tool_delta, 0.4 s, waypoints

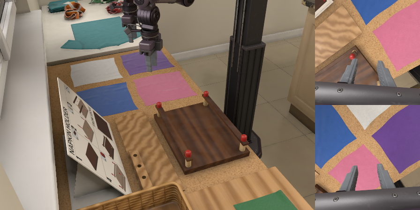R -148 588 1378, 0 100 0, 28 0 96, 40. L -53 589 1095, 0 100 0, 37 0 93, 40. Base. Camera 814, -3 58 81, 100 5 0

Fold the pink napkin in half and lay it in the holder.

R485506518500500517500 L495520521499500518500
